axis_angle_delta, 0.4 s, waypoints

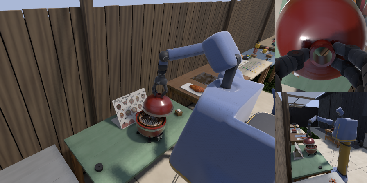R 682 -359 387, 0 0 -100, 94 34 0, 36, tips 0 -30 177, 15 30 179, -15 28 178. Base. Camera -162 720 1211, 62 -59 -51, -68 -74 3

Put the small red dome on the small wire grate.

position: -0.4 1.4 0.6; rotation: 0.84 -0.52 0.18 0.2; gripper: 2.2; thumb: 0.0 2.3 -0.8; index: 0.0 -1.9 -0.6; middle: 0.0 -1.7 -0.6
base: 0.0 0.0 0.0
